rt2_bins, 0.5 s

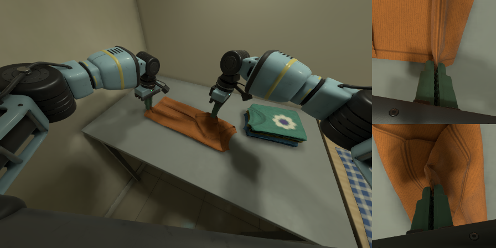R 598 -73 885, -12 15 -98, -87 46 17, 3. L 661 241 848, -5 19 -98, -88 46 13, 3. Base. Head 6 49. Camera 209 8 1255, 66 7 -75, 10 -99 0

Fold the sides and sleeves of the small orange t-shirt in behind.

0 142 121 103 127 126 129 243 133 126 120 128 131 128 242 128 128 128 128 128
